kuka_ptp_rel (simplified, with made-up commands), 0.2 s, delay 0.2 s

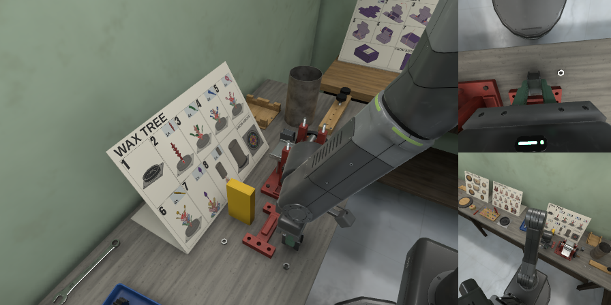R joints -12 38 116 0 26 12, 406 9 37, 0 0 -100, -1 100 0, 26. Torso joints 454. Camera 327 355 626, 42 -59 -69, -84 -54 -5

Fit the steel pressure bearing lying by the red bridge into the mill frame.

PTP_REL {A1 1.77, A2 -4.82, A3 -1.63, A4 0.01, A5 6.45, A6 -1.78}
GRIP(14.6)
